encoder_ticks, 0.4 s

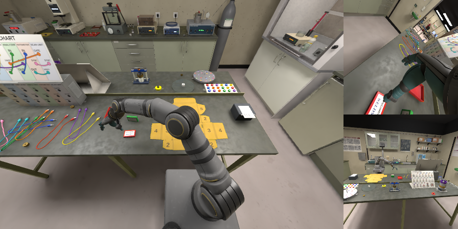R joints -31 47 31 70 4 37 -44, 373 499 133, 0 3 -100, 2 100 3, 81, tips 13 -15 101, 18 94 102, 3 94 103. Torso joints 570. Base. Head 0 50. Camera 17 159 688, 64 0 -77, 0 -100 0
1690,2584,2400,2839,2091,2467,1550,81,13,-15,101,18,94,102,3,94,103,570,0,0,2048,2049,2617

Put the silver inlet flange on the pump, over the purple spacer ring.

1690,2585,2399,2838,2091,2467,1550,81,13,-15,101,18,94,102,3,94,103,570,0,125,2048,2049,2617
